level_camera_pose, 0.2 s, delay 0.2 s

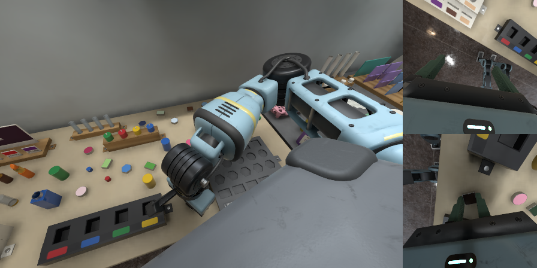R -26 461 132, 0 100 0, -76 0 65, 28. L -422 281 -99, 0 100 0, 85 0 53, 110. Base. Head -32 50. Camera 1259, 0 77 64, 100 0 0
R493615283500600500424500565028 L394570225500600500585500553110 B500500500 E500500

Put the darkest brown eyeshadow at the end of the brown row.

R494613283500600500424500565025
